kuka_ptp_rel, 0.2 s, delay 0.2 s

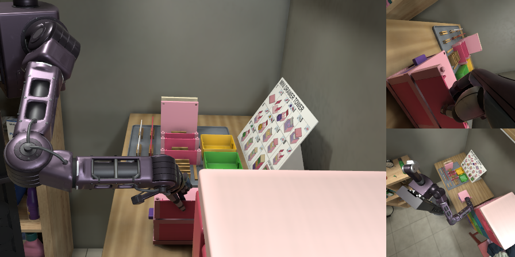R joints -45 45 42 102 100 -63 -105, 278 -432 906, 41 -14 -90, 40 92 4, 0, tips 13 32 105, 20 45 105, 6 44 105, -9 35 49, -18 35 44. Torso joints 757. Base. Camera -201 -1174 1525, 51 75 -42, 84 -54 5

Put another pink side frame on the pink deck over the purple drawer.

PTP_REL {A1 0.06, A2 0.01, A3 -0.06, A4 -0.11, A5 0.02, A6 -0.01, A7 -0.08}
SET_thumb({thumb_x -0.2, thumb_y -2.0, thumb_z 0.5})
SET_index({index_x -0.1, index_y 1.4, index_z 0.7})
